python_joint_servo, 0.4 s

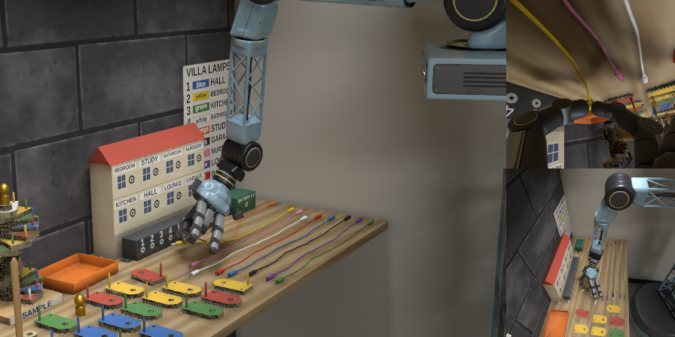R joints 17 80 -7 92 -73 -44 -61, 749 -99 51, 46 47 -75, -55 82 17, 3, tips 0 -15 159, 30 127 155, 0 11 161, -30 126 155. Torso joints 826. Base. Camera 234 1792 709, 17 -96 -23, -98 -17 0
arm.servo_j([0.288, 1.402, -0.117, 1.607, -1.273, -0.774, -1.065])
arm.gripper.move(0.003)
arm.move_thumb(0.000, -0.015, 0.159)
arm.move_index(0.030, 0.127, 0.155)
arm.move_middle(0.000, 0.011, 0.161)
arm.move_ring(-0.030, 0.126, 0.155)
torso.move(0.826)
base.move(0.000, 0.000, 0.000)

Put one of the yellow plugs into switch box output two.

arm.servo_j([0.267, 1.365, -0.026, 1.727, -0.688, -0.699, -1.197])
arm.gripper.move(0.000)
arm.move_thumb(0.000, 0.004, 0.146)
arm.move_middle(0.000, -0.017, 0.141)
arm.move_ring(-0.030, 0.127, 0.156)
